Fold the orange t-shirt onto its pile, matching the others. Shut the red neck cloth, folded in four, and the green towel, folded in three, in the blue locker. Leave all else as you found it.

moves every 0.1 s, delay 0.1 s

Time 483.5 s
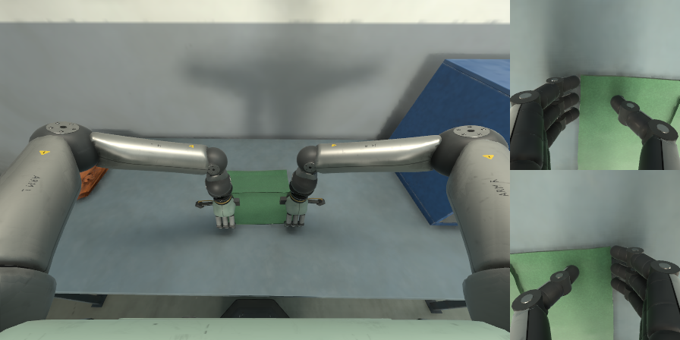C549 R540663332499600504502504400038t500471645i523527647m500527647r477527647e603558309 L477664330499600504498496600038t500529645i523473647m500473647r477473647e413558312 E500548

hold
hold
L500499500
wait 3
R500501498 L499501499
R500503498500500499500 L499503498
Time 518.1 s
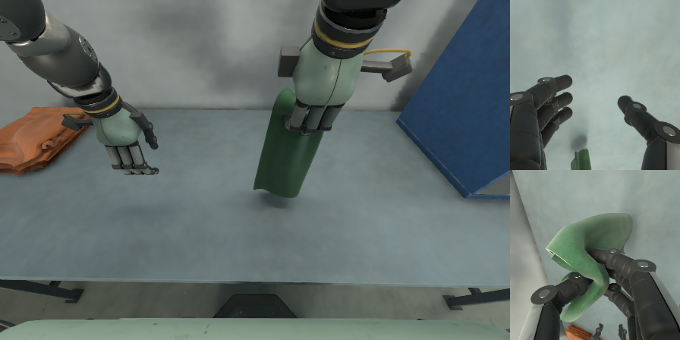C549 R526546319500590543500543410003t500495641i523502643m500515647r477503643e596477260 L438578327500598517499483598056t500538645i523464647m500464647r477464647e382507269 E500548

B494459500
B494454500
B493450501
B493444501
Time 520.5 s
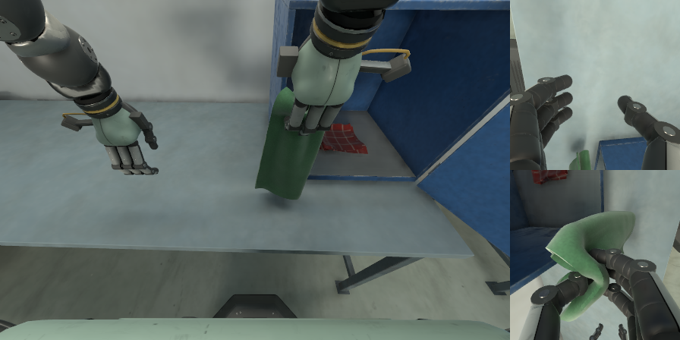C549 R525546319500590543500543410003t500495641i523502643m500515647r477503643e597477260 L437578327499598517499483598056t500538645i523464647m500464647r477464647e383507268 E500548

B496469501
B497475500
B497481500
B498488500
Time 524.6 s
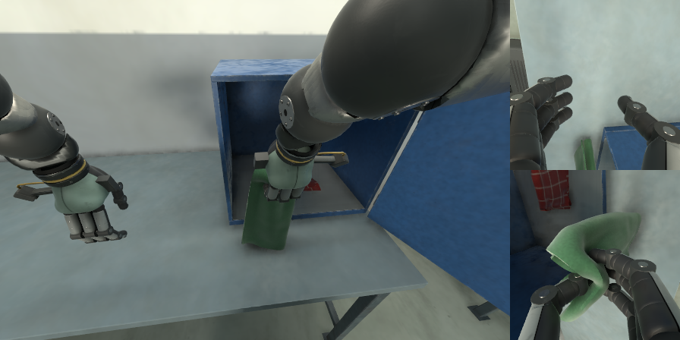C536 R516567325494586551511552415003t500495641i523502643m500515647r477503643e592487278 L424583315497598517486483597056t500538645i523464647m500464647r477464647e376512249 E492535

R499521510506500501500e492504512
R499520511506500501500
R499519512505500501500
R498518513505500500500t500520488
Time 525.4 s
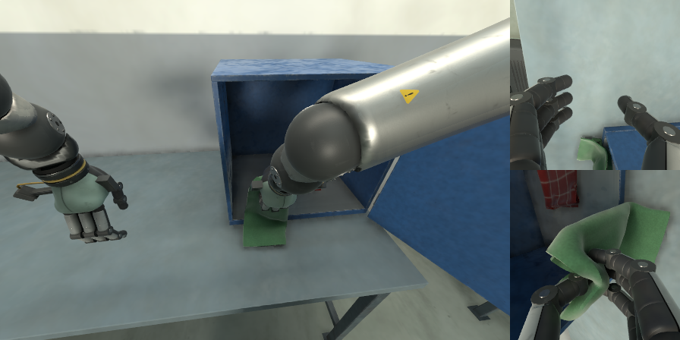C536 R514585338492576564510564424003t500495642i523502643m500515647r477503644e584492290 L424583315497598517486483597056t500538645i523464647m500464647r477464647e376512249 E492535

R497515516505500501500e487507514
R497514517504500500500e487507513
R497514518503500500500
R498514518
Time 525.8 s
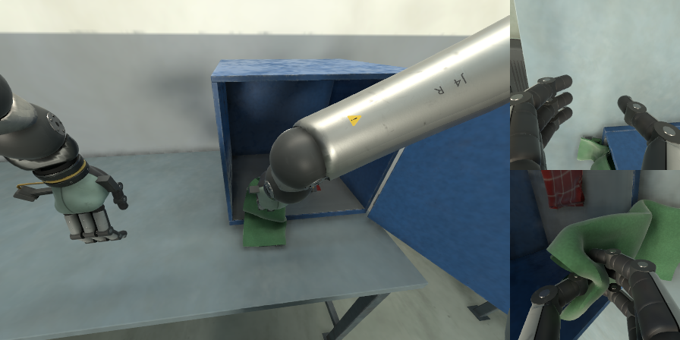C536 R512592346492573567510568427003t500495642i523502643m500515647r477503644e579496297 L424583315497598517486483597056t500538645i523464647m500464647r477464647e377512249 E492535

R498513519502500501500
R497512519
R497512519502500500500
R497511519503500500500r500492496
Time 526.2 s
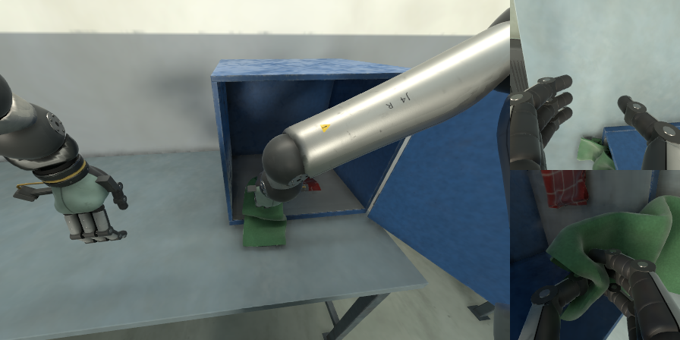C536 R511597354491572569509569428003t500495642i523501643m500515647r477503644e577501302 L424583315497598517486483597056t500538645i523464647m500464647r477464647e376512249 E492535

R497510520e494510510
R497509521502500500500
R498509521502500500500
R497508520
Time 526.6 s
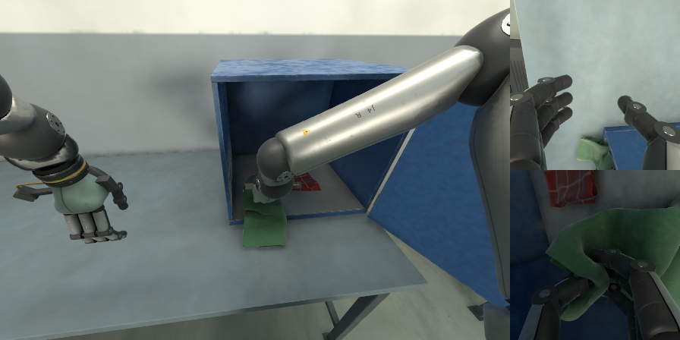C536 R509602365492570571509571430003t500495642i523501643m500515647r477503644e574506307 L424583315497598517486483597056t500538645i523464647m500464647r477464647e377513249 E492535

R497507521
R498506522
R498506522499500500500
R497504521
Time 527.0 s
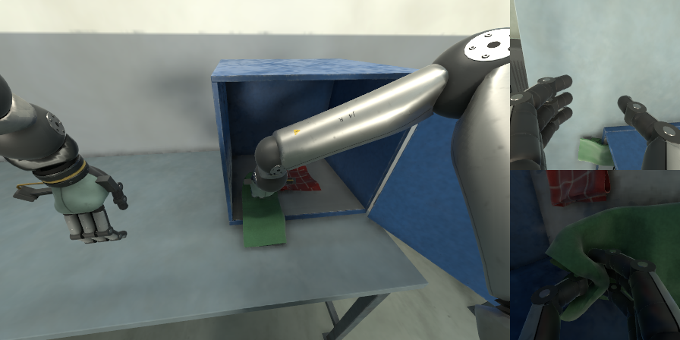C536 R507605374492571570509570430003t500495642i523501643m500515647r477503644e574511310 L424583315497598517486483597056t500538645i523464647m500464647r477464647e376513249 E492535

R497503519499499500500e504517510
R498502515e505517509
R500502511e501510505
R500500506500500501500
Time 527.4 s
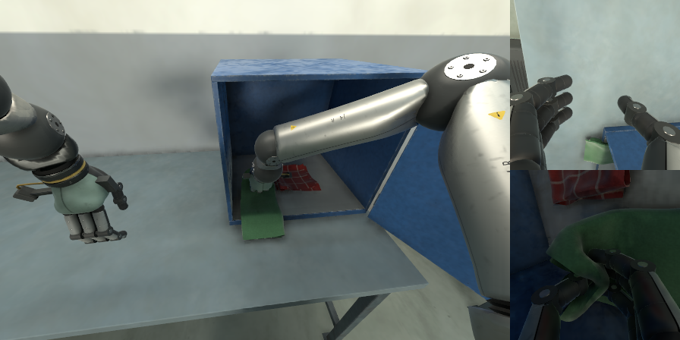C536 R506607380491572569510570429003t500495642i523501643m500515647r477503644e574516313 L424583315497598517486483597056t500538645i523464647m500464647r477464647e376512248 E492535

R500499502
hold
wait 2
R500499502
R500500506
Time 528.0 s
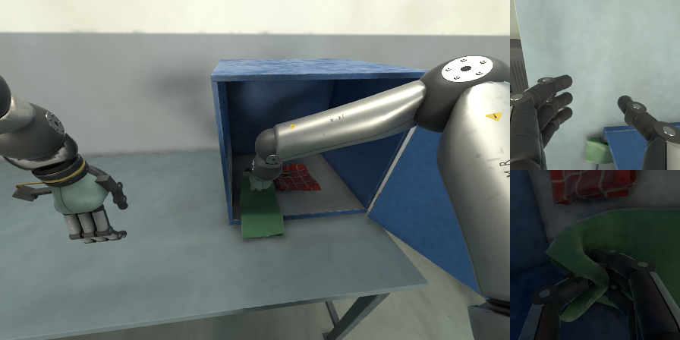C536 R506607381491572569509569429003t500495642i523501643m500515647r477503644e575516313 L424583315497598517486483597056t500538645i523464647m500464647r477464647e377512249 E492535

R500501510499500499500
R499501514
R498502518499500500500
R498502520499500500500
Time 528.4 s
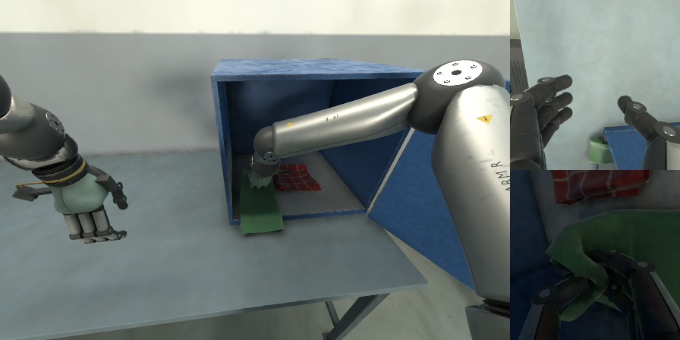C536 R505607387491573568510568428003t500495642i523501643m500515647r477503644e573519315 L424583315497598517486483597056t500538645i523464647m500464647r477464647e377512249 E492535

R498502520498500500500
R498501520
R498501520499500500500
R498502520498500499500
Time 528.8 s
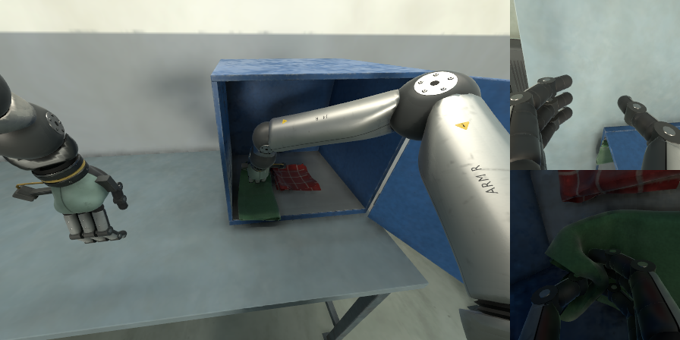C536 R504609396492575566509566426003t500495642i523501643m500515647r477503644e569522317 L424583315497598517486483597056t500538645i523464647m500464647r477464647e377512248 E492535

R498501520498500499500e490516508
R498501521498500500500
R499502521497500500500
R498501520497500500500m500479492
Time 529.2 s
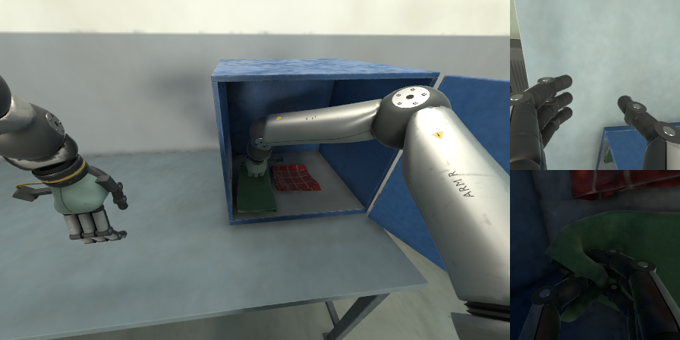C536 R503610405492578563510563423003t500495642i523501643m500515647r477503644e565528319 L424583315497598517486483597056t500538645i523464647m500464647r477464647e377512248 E492535

R498501520496500499500
R498501520495500499500
R499501518495500499500
R500501514496500500500
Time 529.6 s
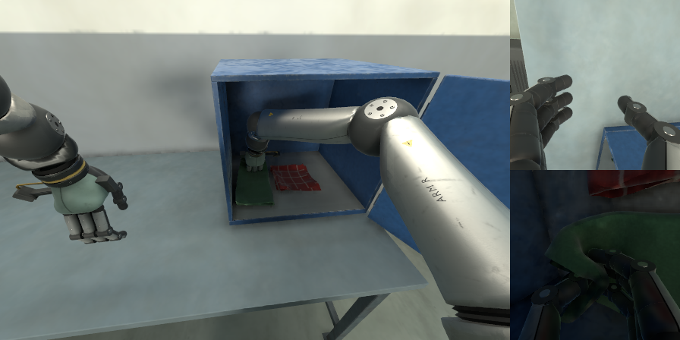C536 R501611415494583556511556418003t500495642i523501643m500515648r477503644e555533321 L424583314497598517486483597056t500538645i523464647m500464647r477464647e377512248 E492535

R500500509497500500500
R500500505498500500500
hold
hold
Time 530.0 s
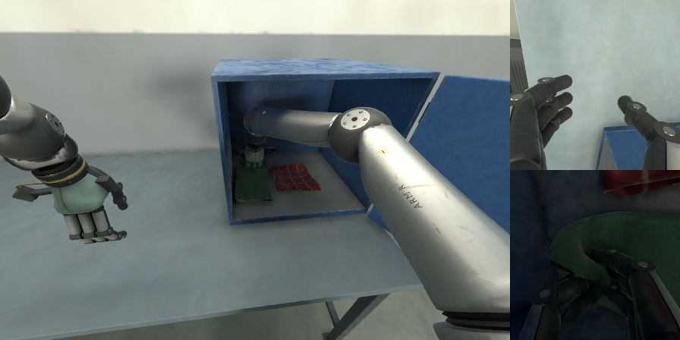C536 R501612418494585553511553416003t500495642i523501643m500515648r477503644e550535321 L424583314497598517486483597056t500538645i523464647m500464647r477464647e377512248 E492535

R502499499500500500500
hold
R501499499
Rm500480492r500493497
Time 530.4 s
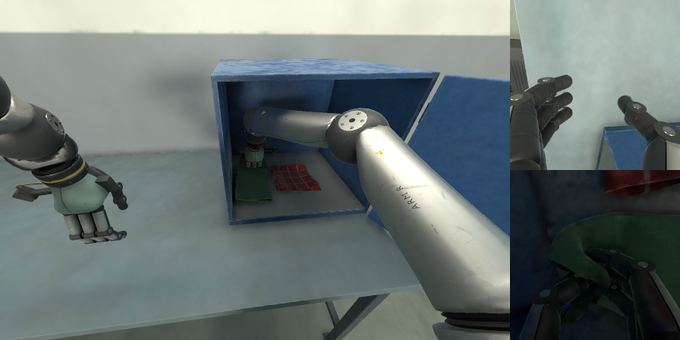C536 R501612418494585553511553416003t500495642i523501643m500515648r477503644e550536321 L424583314497598517486483597056t500538645i523464647m500464647r477464647e377512248 E492535

Rt500507495i500505501m500490495r500503500
R501498499t500483502i500524504m500510499r500520503
R501496500t500466503i500532504m500518499r500535503
R500495501t500465504i500529503m500522500r500533502
R500495501501500500500t500471501i500523500m500520499r500523500
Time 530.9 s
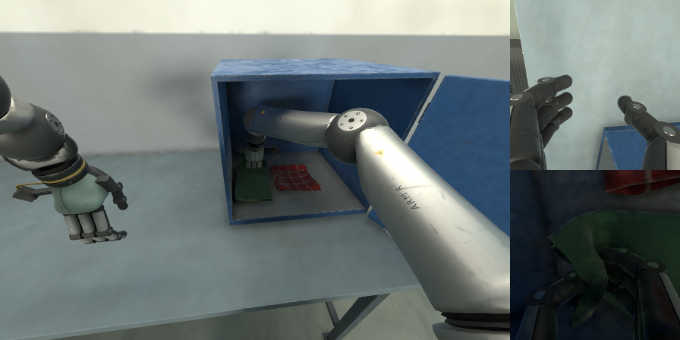C536 R501611419494585553511553416041t500471645i523529647m500530647r477531647e549535321 L424583314497598517486483597056t500538645i523464647m500464647r477464647e377512248 E492535

R501496500t500485500i500513500m500511500r500510500
R501495501t500494500i500507500
R501495501501500500500t500498500i500502500r500501500
R501495501
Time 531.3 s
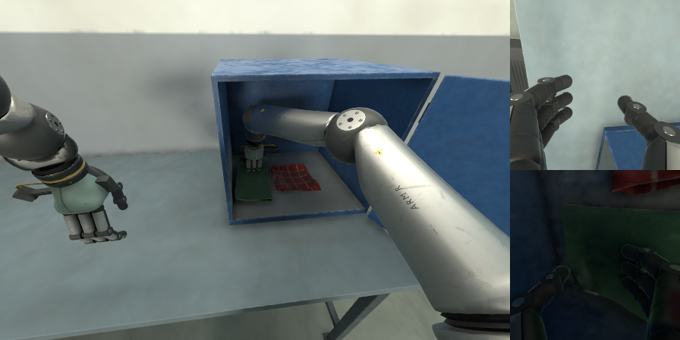C536 R501609420494584554511554417065t500458645i523541647m500541647r477541647e549535321 L424583314497598517486483597056t500538645i523464647m500464647r477464647e377512248 E492535

R501495502
R501495502501500501500
R501496502
R501495502
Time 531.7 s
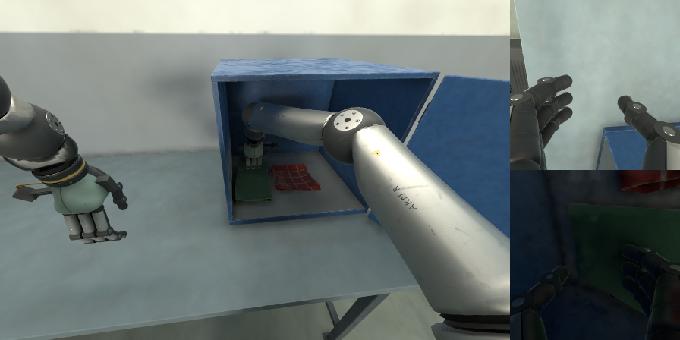C536 R501608421493583555510555417066t500457645i523541647m500541647r477541647e549535320 L424583314497598517486483597056t500538645i523464647m500464647r477464647e377512248 E492535

hold
R501498500
R502498500501500500500
hold
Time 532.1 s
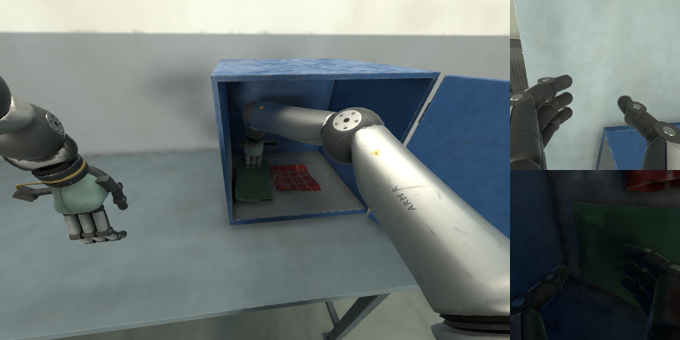C536 R500606422493583555510556417066t500457645i523541647m500541647r477541647e548535320 L424583314497598517486483597056t500538645i523464647m500464647r477464647e377512248 E492535

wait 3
R501499499
hold
hold
R502499494501500500500t500502500i500498500m500498500r500498500
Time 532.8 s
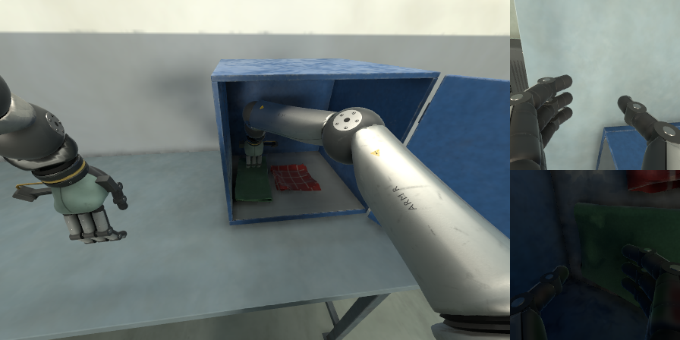C536 R500606422493583555510556418066t500457645i523541647m500541647r477541647e548535320 L424583314497598517486483597056t500538645i523464647m500464647r477464647e377512248 E492535

R502498488503500500500t500505500i500495500m500495500r500495500
R504497482506500501500t500509500i500492500m500492500r500492500
R504497476507500501500t500511500i500489500m500489500r500489500
R505497471506500501500t500512500i500488500m500488500r500488500
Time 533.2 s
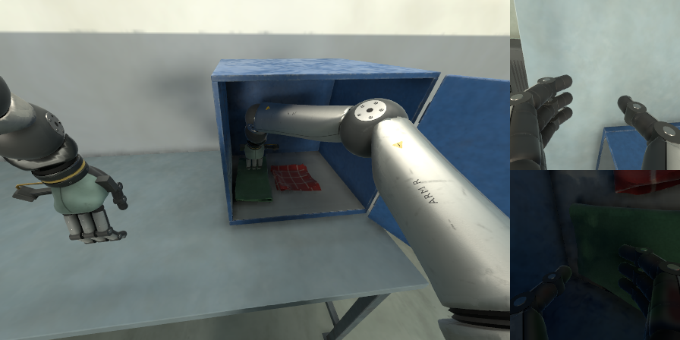C536 R501606414493578562510563423049t500466645i523532647m500532647r477532647e559530320 L424583314497598517486483597056t500538645i523464647m500464647r477464647e376512248 E492535

R505498468506500501500t500512500i500488500m500488500r500488500
R505499467506500501500t500508498i500496499m500496499r500496499e522489495
R505499467505500501500t500501500i500499500m500498500r500499500e518489494
R505498468504500501500t500502500i500498500m500498500r500497500
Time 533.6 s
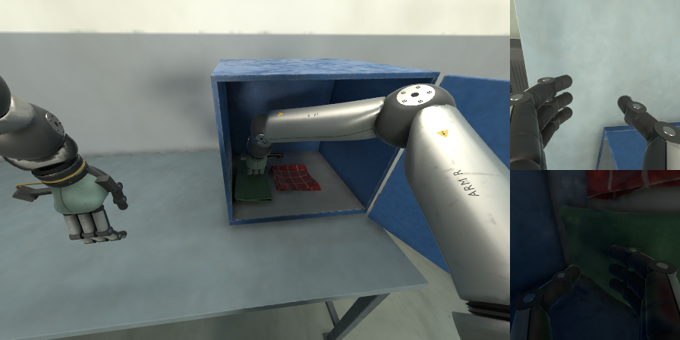C536 R503605400492572569509569429033t500474645i523525647m500525647r477525647e570524318 L424583315497598517486483597056t500538645i523464647m500464647r477464647e377512248 E492535

R505499467503500500500t500504499i500497499m500497499r500497499
R505498467502500500500t500516496i500492498m500491498r500492498
R505497467t500502500i500499500m500499500r500499500
R506497467501500500500t500505499i500497500m500497500r500497500
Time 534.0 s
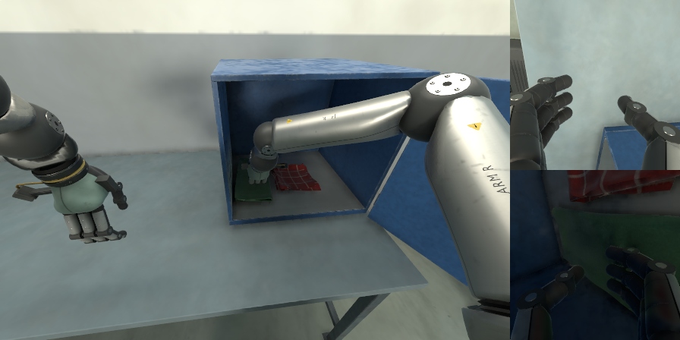C536 R505604386491570571509572431021t500481643i523520646m500520646r477520646e575521315 L424583315497598517486483597056t500538645i523464647m500464647r477464647e376512248 E492535

R505497467t500494502i500502501m500503501r500502501e505490494
R505495468501500500500e503489494
R505495468e503491495
R506495468e503491495
